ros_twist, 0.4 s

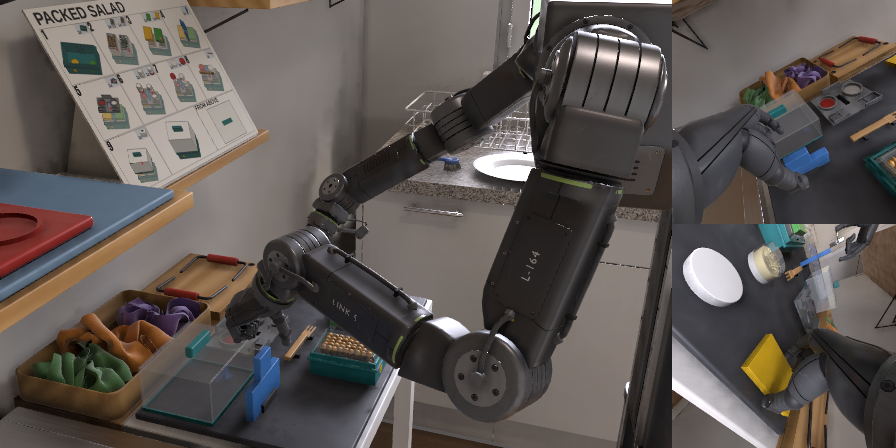R 551 -328 25, 42 -4 -91, 10 100 0, 36, tips 13 6 105, 13 72 105, 6 37 63, -8 34 55, -18 33 50. L 485 67 131, -8 -30 -95, -99 9 6, 44, tips 13 -1 105, 12 -77 105, 5 -37 62, -8 -34 55, -18 -33 50. Base. Camera 160 960 684, 22 -90 -37, -97 -23 1

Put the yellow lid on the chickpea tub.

right_twist: {linear: {x: -0.024, y: 0.041, z: 0.121}, angular: {x: 0.00, y: 0.00, z: 0.00}}
right_gripper: {position: 0.018}
right_thumb: {thumb_x: 0.003, thumb_y: 0.063, thumb_z: -0.010}
right_index: {index_x: 0.005, index_y: -0.062, index_z: -0.013}
right_middle: {middle_x: 0.000, middle_y: 0.000, middle_z: -0.008}
right_ring: {ring_x: 0.000, ring_y: 0.000, ring_z: -0.008}
right_little: {little_x: 0.002, little_y: 0.000, little_z: -0.006}
left_twist: {linear: {x: 0.000, y: 0.000, z: 0.000}, angular: {x: 0.00, y: 0.00, z: 0.00}}
left_gripper: {position: 0.044}
left_thumb: {thumb_x: 0.000, thumb_y: 0.000, thumb_z: 0.000}
left_index: {index_x: 0.000, index_y: 0.000, index_z: 0.000}
left_middle: {middle_x: 0.000, middle_y: 0.000, middle_z: 0.000}
left_ring: {ring_x: 0.000, ring_y: 0.000, ring_z: 0.000}
left_little: {little_x: 0.000, little_y: 0.000, little_z: 0.000}
cmd_vel: {linear: {x: 0.000, y: 0.000}, angular: {z: 0.000}}
